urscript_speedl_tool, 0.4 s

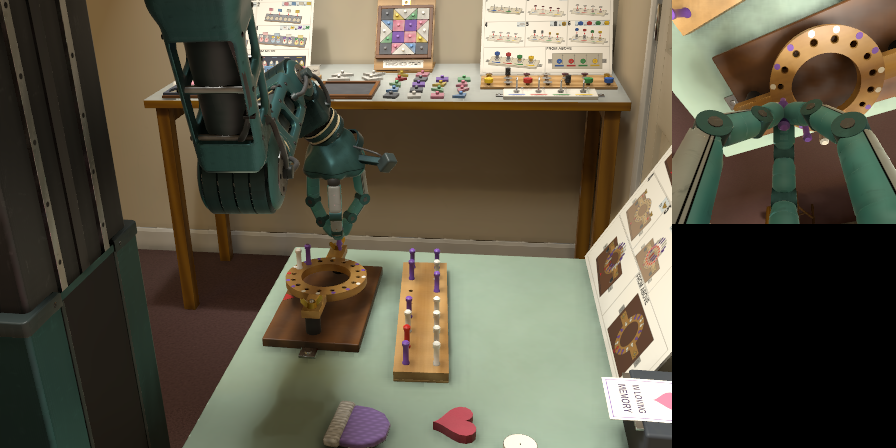R -19 481 1090, 1 100 0, -88 1 -47, 1, tips 0 -9 151, 7 4 152, -8 4 152. Base. Camera 595, -2 40 92, 100 5 0

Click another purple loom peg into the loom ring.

speedl(in_tool([-0.045, 0.050, 0.030, -0.01, 0.00, -0.10]), a=5)
rq_move(229)
set_thumb([0.000, 0.000, 0.000])
set_index([0.000, 0.000, 0.000])
set_middle([0.000, 0.000, 0.000])
set_base([0.000, 0.000, 0.000])
